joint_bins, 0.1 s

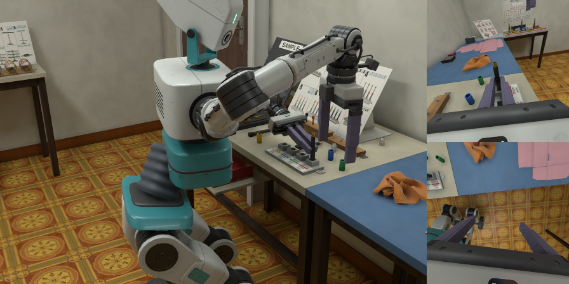R joints 13 118 12 111 126 -102 25, 306 -404 243, 0 0 -100, 0 -100 0, 128. L joints 61 52 -80 121 -93 19 -22, 422 -31 67, 24 -90 -35, -97 -26 -1, 15. Torso joints 194. Base. Camera -241 -1393 718, 22 90 -39, 97 -24 -2

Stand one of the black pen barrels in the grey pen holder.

128 128 128 128 128 128 128 255 128 128 128 128 129 128 127 54 128 128 128 128
